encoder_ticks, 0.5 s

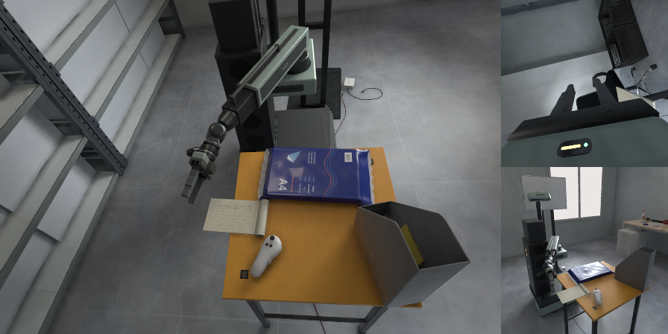R joints 117 95 59 -15 -150, -297 -791 101, -25 -96 -13, 3 13 -99, 46. Torso joints 355. Camera 70 -1276 900, -17 59 -79, 99 8 -15
3385,95,2720,1877,336,46,355

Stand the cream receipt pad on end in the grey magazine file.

3384,94,2756,1882,301,46,297
